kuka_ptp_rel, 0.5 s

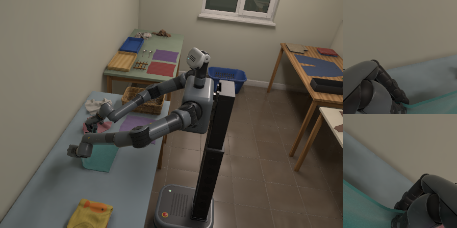R joints 63 11 -67 60 28 -66 69, 692 66 908, -1 -1 -100, 100 -1 -1, 0, tips 16 38 124, 24 52 125, 6 50 125, -13 47 121. L joints 68 66 -89 74 140 -22 -2, 687 275 924, -2 -59 -80, -100 1 1, 0, tips 12 -37 123, 23 -47 124, 6 -52 126, -13 -48 121. Torso joints 711. Base. Camera 62 1423 2098, 7 -82 -57, -98 -15 9

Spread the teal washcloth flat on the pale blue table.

R: PTP_REL {A1 1.49, A2 -3.77, A3 -0.75, A4 -9.15, A5 1.38, A6 4.89, A7 -1.92}
L: PTP_REL {A1 -2.67, A2 -5.07, A3 3.84, A4 -7.79, A5 -0.30, A6 -2.82, A7 -2.56}
